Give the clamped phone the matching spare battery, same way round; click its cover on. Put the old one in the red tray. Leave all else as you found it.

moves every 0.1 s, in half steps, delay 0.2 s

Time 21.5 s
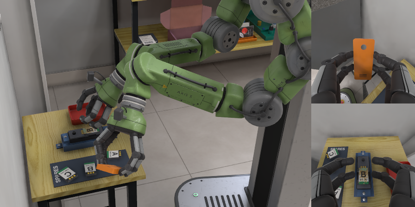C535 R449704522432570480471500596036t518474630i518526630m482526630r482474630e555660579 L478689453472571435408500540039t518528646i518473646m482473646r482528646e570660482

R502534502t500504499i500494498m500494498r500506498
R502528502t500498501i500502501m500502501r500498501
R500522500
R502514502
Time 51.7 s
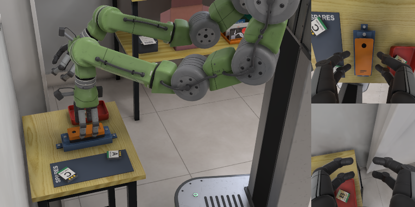C535 R422691572430571492488500599040t518472631i518528630m482528630r482472630e543657580 L451708522489599497471500596063t518540646i518461646m482461646r482540646e530651497

L502478500488500536500
L502480500488500536500
L502478500490500536500
L502480498490500536500
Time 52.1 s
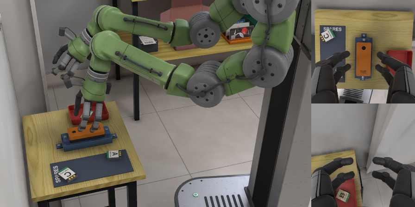C535 R422691572430571492488500599040t518472631i518528630m482528630r482472630e543657580 L450703522464593489471500596064t518540646i518460646m482461646r482540646e541656495

L502480498488500534500
L500482500488500532500
L500482500490500530500
L502486500492500524500
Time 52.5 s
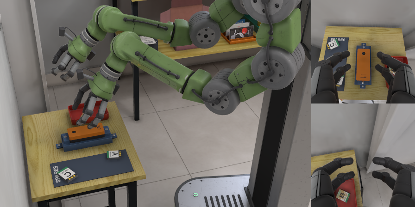C535 R422691572430571492488500599040t518472631i518528630m482528630r482472630e543657580 L449698522442580482471500596064t518540646i518460646m482461646r482540646e550660493

L502490500496502516500
L500496498498502508500
L500498500500500504500
L502498500
